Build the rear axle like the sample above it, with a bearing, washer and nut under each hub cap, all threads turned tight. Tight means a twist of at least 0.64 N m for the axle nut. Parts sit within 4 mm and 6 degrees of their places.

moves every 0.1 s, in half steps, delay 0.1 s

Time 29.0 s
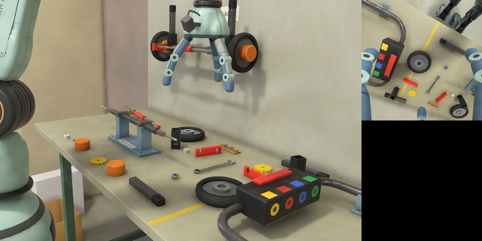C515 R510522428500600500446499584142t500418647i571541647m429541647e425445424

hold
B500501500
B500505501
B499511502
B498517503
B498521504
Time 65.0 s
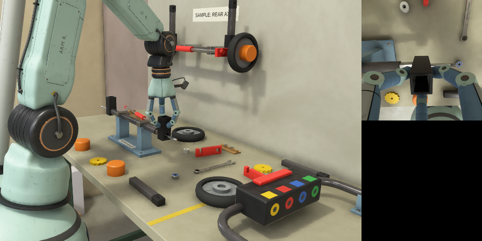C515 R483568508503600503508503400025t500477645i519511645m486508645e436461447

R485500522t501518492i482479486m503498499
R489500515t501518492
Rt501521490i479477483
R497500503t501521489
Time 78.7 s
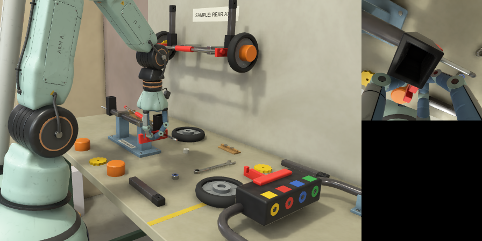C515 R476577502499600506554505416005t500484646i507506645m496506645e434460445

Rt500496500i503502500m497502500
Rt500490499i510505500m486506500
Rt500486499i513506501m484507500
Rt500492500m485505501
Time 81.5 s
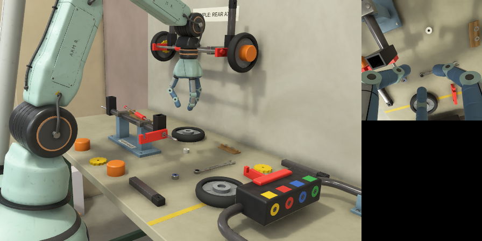C515 R504556518499600502598501481042t500471646i525514646m475515647e446465457

R500596550500460497500
R500594550499462499500
R500592550500462500500
R501586545500464500500
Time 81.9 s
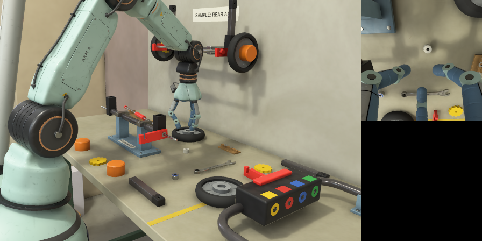C515 R504577529500600500599500511042t500471646i525514646m475514647e454472469

R501572531500474500500
R501552517501486499500
R500530506
hold
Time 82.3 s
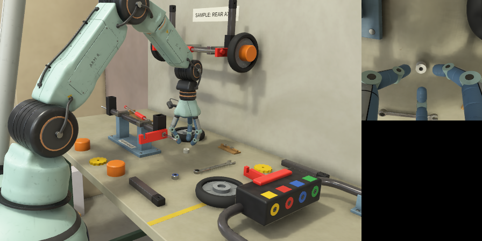C515 R504592535500600500596500528042t500471646i525514646m475514647e460480478

hold
hold
R499518499
R500536497
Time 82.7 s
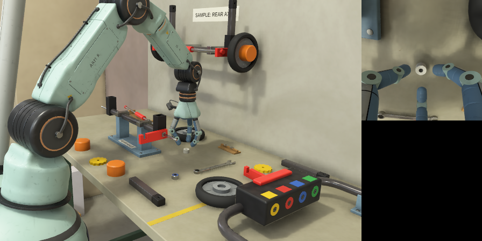C515 R504592535500600500596500528042t500471646i525514646m475514647e460480478

R500536497
R500530497
R499516499
R500504500
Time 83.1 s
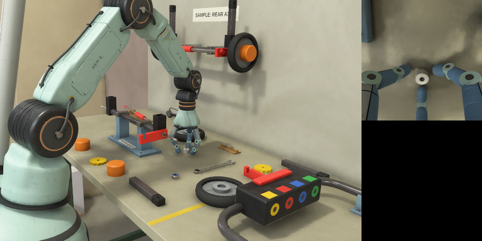C515 R504600534500600500596500528041t500471646i525514646m475514646e462483480

hold
Rt500504500i496498500m504498500
hold
Rt500504500
Rt500504500i496498500m504497500
Rt500504500i496498500m504497500
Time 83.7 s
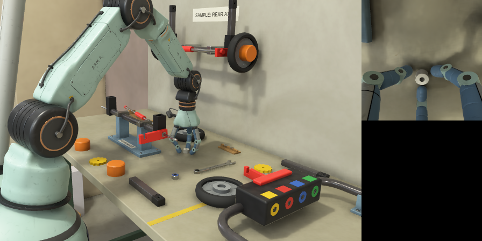C515 R504600534500600500596500528035t500475646i522512646m478513647e462483480

Rt500504500i496498500m504497500
Rt500504500i496498500m504498500
Rt500504500i496498500m504498500
Rt500504500i496498500m504498500
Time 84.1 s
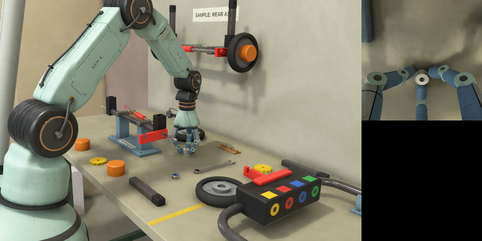C515 R504600534500600500596500528026t500479646i517510646m482510647e462483480

Rt500504500i496498500m504498500
Rt500504500i496497500m504498500
Rt500501500i499499500m501499500
Rt500506497i492495495m509495495
R500504500t500512493i485491490m516491490
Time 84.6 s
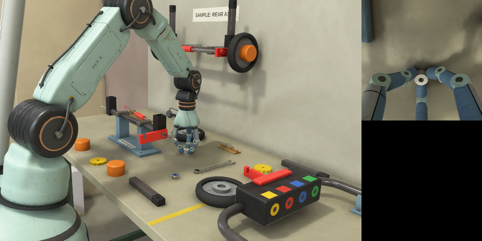C515 R504599534500600500596500528019t500483647i514508647m484509647e462483480

Rt500516492i480489487m520489487
Rt500515492i482489488
Ri482489489m518489489
hold
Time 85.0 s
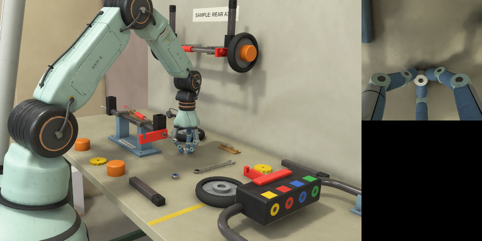C515 R504600534500600500596500528015t500484646i512508645m486508645e462483480

Rt500514493
hold
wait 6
R501478499
R501454493501500501500
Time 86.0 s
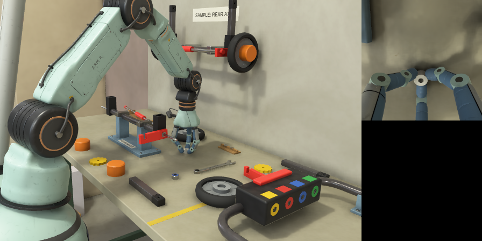C515 R504600534500600500596500528015t500484646i512508645m486508645e462483480

R503450476513502509500
R507460457525504520500
R512466440533506529500
R513472430538506530500
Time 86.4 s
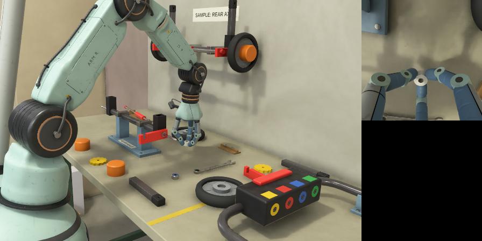C515 R505589528490599513596506526015t500484646i512508645m486508645e461476469

R513472427539506531500
R515472426542506534500
R513474427541504535500
R512474429541504535500
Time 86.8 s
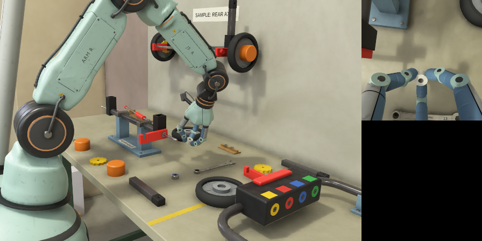C515 R507583515471587539595520525015t500484646i512508645m486508645e464474460

R512474429541504535500
R512476429538504536500
R502482433538502536500t500515492i483489489m517488489
R490490441539502537500
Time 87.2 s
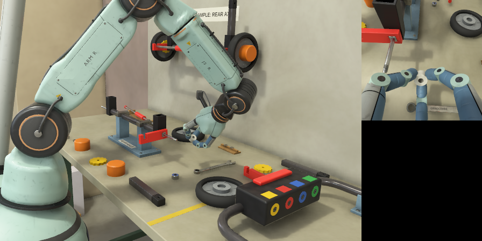C515 R510576500454561564589535530015t500484646i512508645m486508645e475479451

R469500451539502537500
R452512466534500534500
R454522485525500526500
R469524498516500515500
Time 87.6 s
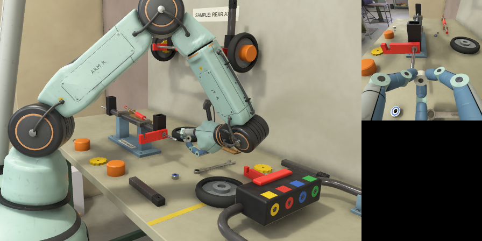C515 R504575489444527578579547540015t500484646i512508645m486508645e487488445

R484516502
hold
hold
hold
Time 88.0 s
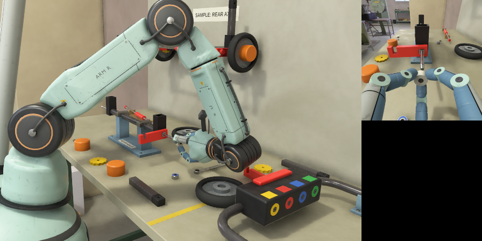C515 R499578489442517580575549544015t500484646i512508645m486508645e491493444

R499500504506498505500
R498498511510498510500
R496498513513498509500
R495498511513498509500
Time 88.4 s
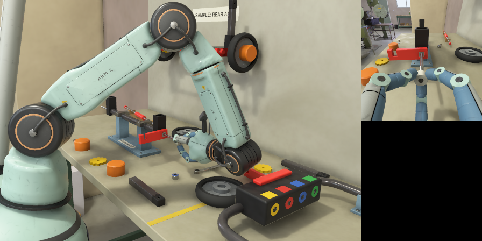C515 R499578490441511580573550547015t500484646i512508645m486508645e493495445

R495500511512500508500
R493502513507500507500
hold
R499500501501500501500
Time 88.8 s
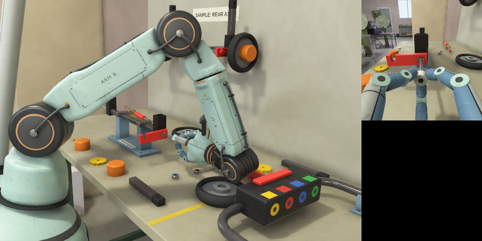C515 R498577493440502580570550551015t500484646i512507645m486507645e495499446

R500500500i484488489
hold
hold
hold
R488500516
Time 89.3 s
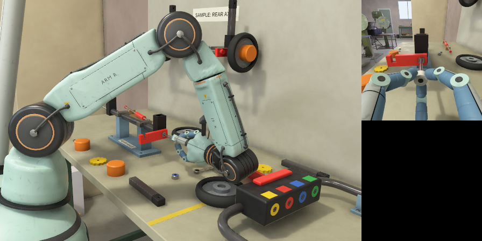C515 R498577493440501580569550551015t500484646i513507645m486507645e496499447

R476500532
R470498541
R472498542
R474500536
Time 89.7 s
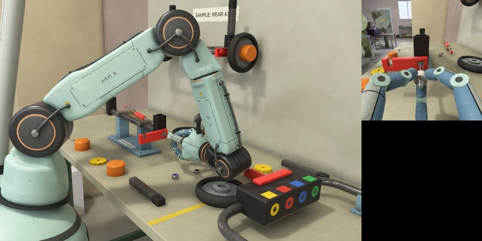C515 R493577498440501580570550551015t500484646i512507645m486507645e494498450

R477500530i485489490m518489490
R482498525
R488498519
R495500509
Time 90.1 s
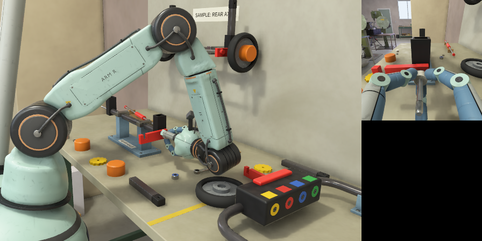C515 R488577505440501580569550551015t500484646i512507645m485507646e492497454

hold
hold
R499500501t500508496i492495496m510494495
R501500499t500501500i499500500m501500500
Rt500498500i502501500m498501500
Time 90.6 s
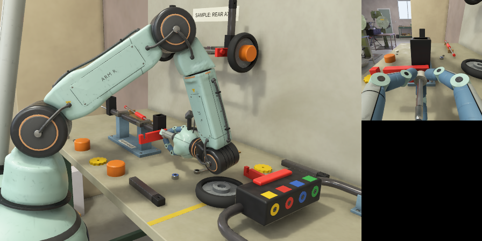C515 R488577506440501580569550551016t500483646i512507645m485507646e492497455

Rt500496500i504502500m497502500
Rt500496500m496502500
Rt500497500i503501500
Rt500498500i504502500m498502500
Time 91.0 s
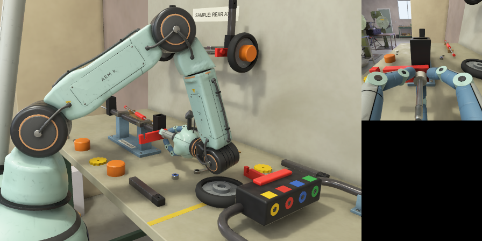C515 R488577506440501580569550551024t500479646i516509645m481509646e492497455

R503500497t500498500i503502501
R512500484i503502501m499502500
R523500470i502501501
R530500459
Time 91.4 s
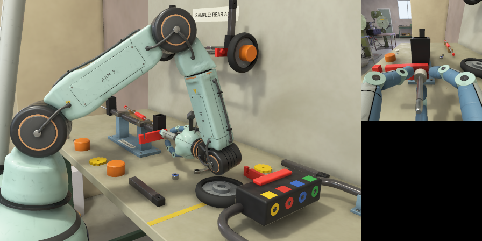C515 R490577503440501580570550551029t500477646i519511646m480511646e492497454

R531500455t500499500i501501500
R530500459497500497500i501501500
R526498467494500495500
R518498475490500493500
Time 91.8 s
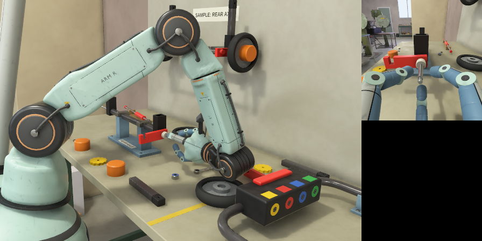C515 R497577494440503580570550550031t500476646i520512646m479512646e494498448

R509498487487500491500
R504498496
R501498499497500497500
hold
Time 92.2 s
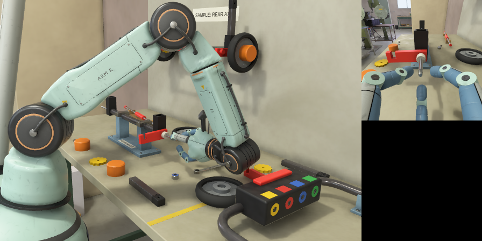C515 R499577492441512580573550547032t500476646i520512646m479512646e492495446

hold
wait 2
R516496498495498490500t500487500i511506500m489506500
R534492496491498478500t500480500i518510500m483510500
R551494498486496465500i516509500m484509500
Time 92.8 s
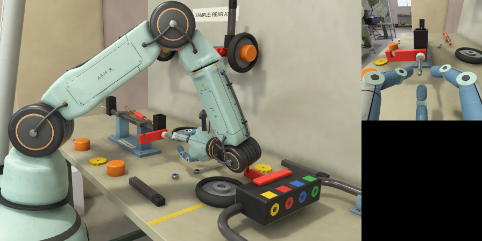C515 R500577491441515579574548547036t500474646i522513646m478513647e492494446

R561498502482492458500t500490500
R568504506482490455500
R571510509480490454500
R570510510479488455500
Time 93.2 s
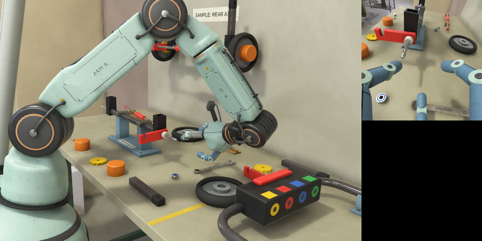C515 R513577492445541572583530547071t500456646i537522647m463521647e487489447

R568510512479486455500
R570510513479484455500
R570510513477482457500
R568512512475480460500
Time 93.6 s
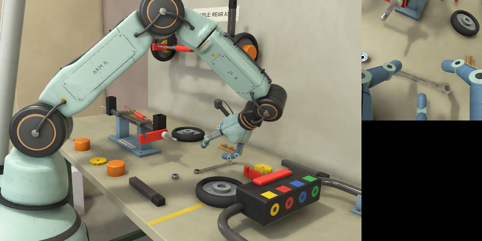C515 R528581494456568558584510553072t500456646i538522647m462522647e485488450

R568512512473480461500
R568512512473478461500
R568512512472476463500
R568514515471476464500
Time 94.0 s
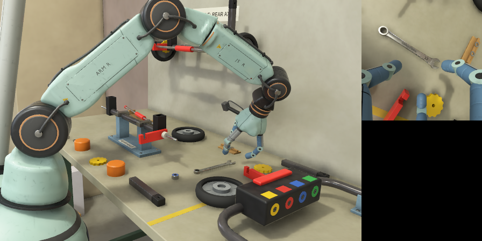C515 R546584496474590534574496568072t500456646i538522647m462522647e486491457

R568514515469476466500
R567514513469474468500
R561516511471476473500
R543522507477484481500
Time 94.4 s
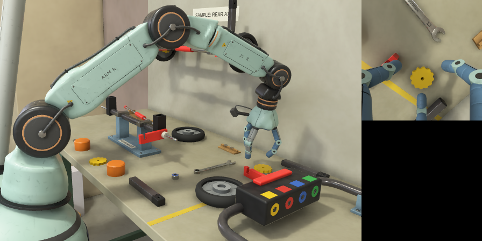C515 R560587498491599512560496580072t500456646i538522647m462522647e488496463

R521526504485490489500
R509520503
hold
hold
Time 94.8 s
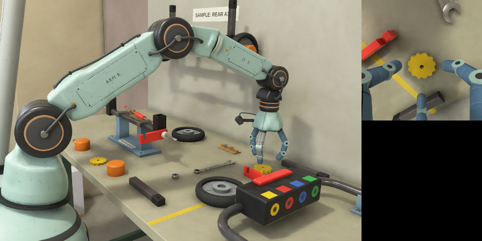C515 R567591499500600500552500585072t500456646i538522647m462522647e491501467

R499500499
hold
hold
R497520500
R497538500
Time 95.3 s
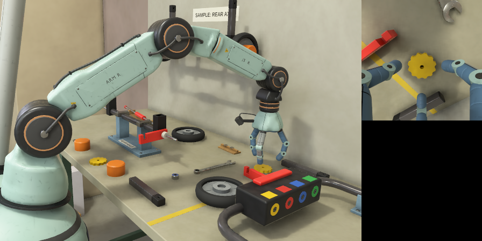C515 R566592499500600500553500585072t500456646i538522647m462522647e490501467

R497540500
R499528501
R499514501
hold
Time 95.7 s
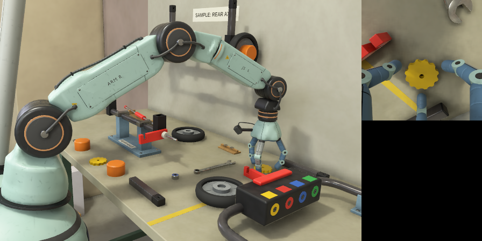C515 R566599499500600500553500585072t500456646i538522647m462522647e492504468

hold
Rt500505500i496498500m504498500
hold
Ri496497500m504498500
Rt500504500i496497500m504498500
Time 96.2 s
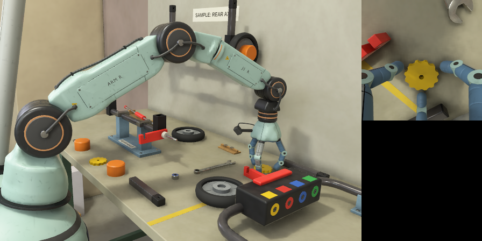C515 R566599499500600500553500585065t500460646i535520647m465520647e492504468

Rt500504500i496497500m504498500
Rt500504500i496498500m504497500
Rt500504500i496498500m504497500
Rt500504500i496498500m504497500
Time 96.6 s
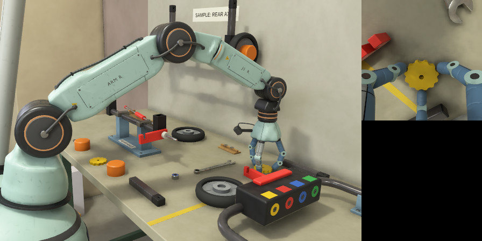C515 R566599499500600500553500585056t500464646i531518647m469518647e492504468

Rt500504500i496498500m505498500
Ri495498499m505497499
Rt500510497i487492495m514492495
Rt500517494i478487490m522487490
Rt500518493i477486489m524486489
Rt500514496i483491494m517490494
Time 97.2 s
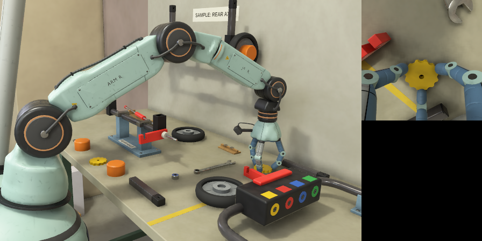C515 R566599499500600500553500585041t500471645i525513645m476514645e492503468

Rt500512496i484491494m516491494
Rt500513496i483491493m517491493
Rt500514495i482490492m518490492
Rt500515494i481489491m519489491
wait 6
R501506499
R501504499
hold
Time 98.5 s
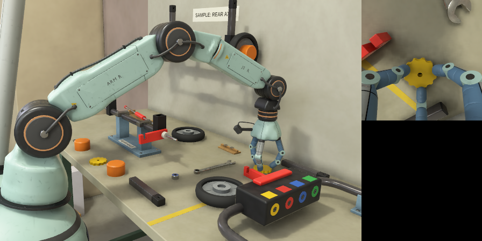C515 R566598499500600500553500585041t500470645i525513645m476513645e492503468

R499502499
hold
R500500500
hold
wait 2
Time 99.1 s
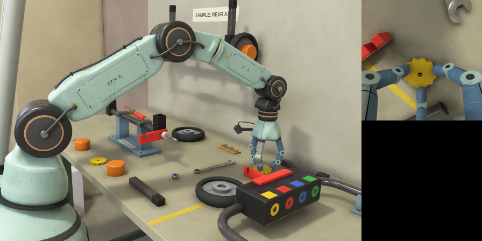C515 R566598499500600500553500585041t500471645i524514645m476514645e492503468

R500482500
R497462500
R491456497504504501500
R483462495510508507500
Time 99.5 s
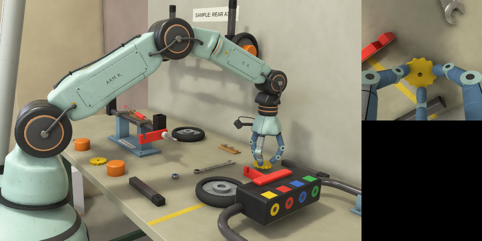C515 R565593499500600500553500585041t500471645i524513645m476514645e491501467

R466466490518516516500
R450470486526522525500
R440476485531526529500
R434482485531526532500
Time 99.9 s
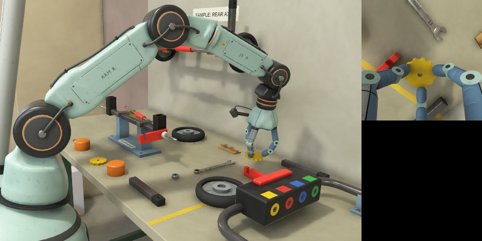C515 R557586497488598517564495576041t500471645i524513645m476513645e488495462

R432486485528526534500
R432486485527526536500
R430486484527524536500
R430486484527524539500
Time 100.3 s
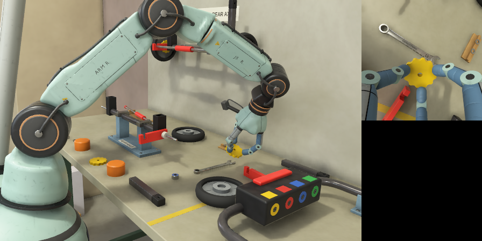C515 R541582494470586541579499561041t500471645i524513645m476513645e484488455

R430488487524522542500
R430488487523520543500
R430488487523518543500
R430488484521516545500
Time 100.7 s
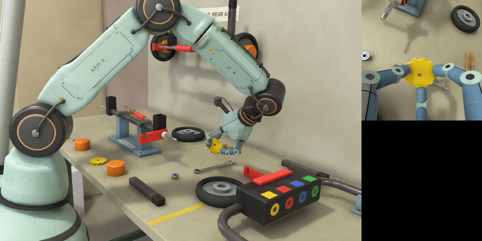C515 R525578492456566561587514548041t500471645i524513645m476513645e483486450

R430492484520514546500
R430494487520514546500
R430496487520512546500
R435500488517508543500
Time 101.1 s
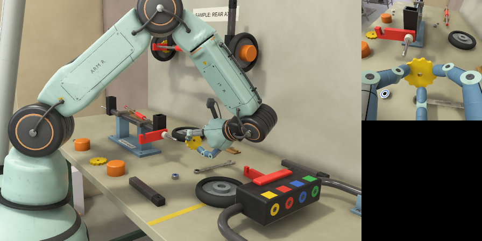C515 R510576489446538575583536542041t500471645i524513645m476513645e485487446

R452508493512504531500
R469516501508500518500
R486512503
R496506502
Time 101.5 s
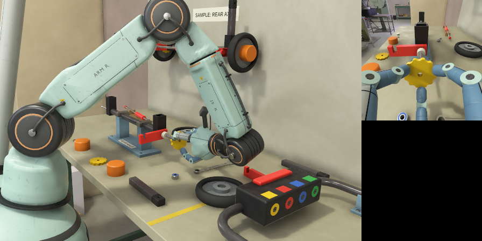C515 R500577488442521579576549543041t500471645i524513645m476513645e489491444

R500502500500500500500
R500500500
hold
R500502503504500504500
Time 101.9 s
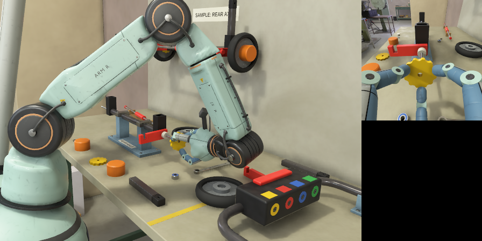C515 R500577488442520579576549543041t500471645i524513645m476513645e490491444

R500504508512500508500
R499506510513500509500
R496504510513498509500
R496502510512498508500
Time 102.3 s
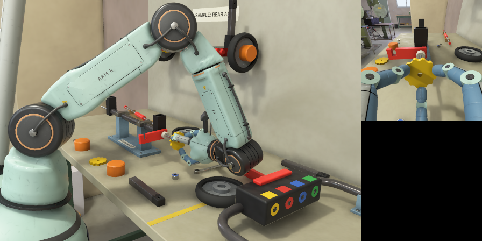C515 R500578490441511580573550547041t500471645i524513645m476513645e493495445

R496502510510500507500
hold
hold
R499500501
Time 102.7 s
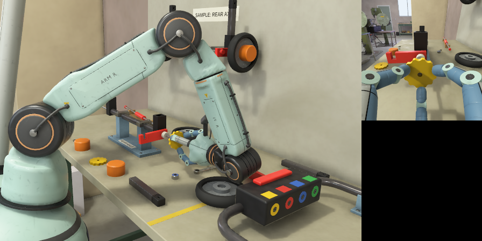C515 R499578492440504580571550550041t500471645i524513645m476513645e496499446

hold
hold
hold
R491500513501500501500
R481500526
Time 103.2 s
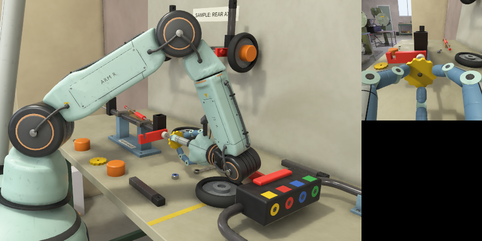C515 R499578492440504580571550550041t500471645i524513645m476513645e495499446

R477500533501500501500
R476500532
R480500528501500501500
R484500523
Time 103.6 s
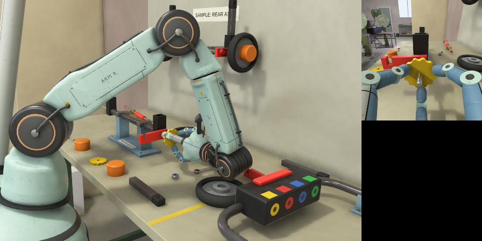C515 R494578498440503580570550551041t500471645i524513645m476513646e494498450

R488500519
R491500513
hold
hold
